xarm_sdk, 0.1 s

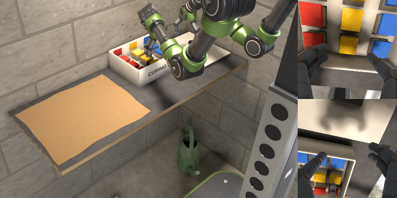R 579 -194 142, -1 0 -100, -96 -29 1, 83, tips 0 -51 146, 12 49 147, -12 50 147. L 594 -1 118, 7 0 -100, 3 -100 0, 77, tips 0 48 146, 12 -47 146, -12 -47 147. Base. Camera -476 1037 1025, 57 -53 -63, -67 -74 1
right.set_servo_cartesian([579.1, -193.7, 141.9, 179.2, 0.0, -72.9])
right.set_gripper_position(562)
right.move_thumb(0.0, -50.9, 145.5)
right.move_index(11.5, 49.4, 146.8)
right.move_middle(-11.5, 49.7, 146.7)
left.set_servo_cartesian([593.7, -0.5, 118.3, -179.9, -4.1, 1.8])
left.set_gripper_position(522)
left.move_thumb(0.0, 47.9, 145.7)
left.move_index(11.5, -46.7, 146.5)
left.move_middle(-11.5, -46.7, 146.5)
base.move(0.0, 0.0, 0.0)

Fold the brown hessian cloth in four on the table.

right.set_servo_cartesian([579.0, -193.7, 142.1, 179.2, 0.0, -72.9])
right.set_gripper_position(564)
right.move_thumb(0.0, -50.4, 145.5)
right.move_index(11.5, 49.4, 146.5)
right.move_middle(-11.5, 50.3, 146.5)
left.set_servo_cartesian([592.9, 13.1, 136.0, -179.6, -3.5, 6.5])
left.set_gripper_position(565)
left.move_thumb(0.0, 51.2, 145.6)
left.move_index(11.5, -50.3, 146.2)
left.move_middle(-11.5, -50.3, 146.3)
base.move(0.1, 0.1, 0.0)
